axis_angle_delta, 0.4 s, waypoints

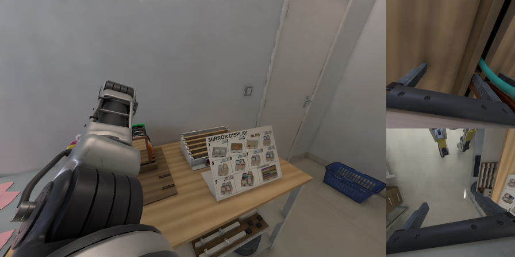R 323 -107 404, 0 0 -100, 0 100 0, 110. L 66 700 44, 4 20 -98, 20 96 21, 110. Base. Head 55 25. Camera 93 78 562, 52 74 -42, 82 -57 0

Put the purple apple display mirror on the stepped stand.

right position: 0.0 -0.2 0.0; rotation: 0.99 -0.09 -0.10 0.1
left position: 0.1 -0.4 1.0; rotation: -0.95 -0.30 -0.01 0.4; gripper: 11.0
base: 0.0 0.0 0.0
